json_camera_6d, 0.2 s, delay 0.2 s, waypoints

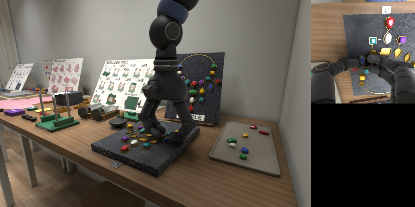R 29 92 446, 2 96 27, -79 -15 59, 22, tips 0 -22 159, 15 20 160, -15 24 161. Base. Camera 228, -1 -97 -23
{"arm": {"position": [0.029, 0.092, 0.446], "rotation": [-0.613, 0.228, -0.757, -0.790, -0.152, 0.594], "gripper": 0.022, "thumb": [0.000, -0.022, 0.159], "index": [0.015, 0.020, 0.160], "middle": [-0.015, 0.024, 0.161]}, "base": [0.000, 0.000, 0.000]}

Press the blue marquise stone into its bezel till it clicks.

{"arm": {"position": [0.012, 0.087, 0.457], "rotation": [-0.611, 0.195, -0.767, -0.790, -0.209, 0.577], "gripper": 0.020, "thumb": [0.000, -0.023, 0.159], "index": [0.015, 0.020, 0.160], "middle": [-0.015, 0.021, 0.160]}, "base": [0.000, 0.000, -0.001]}
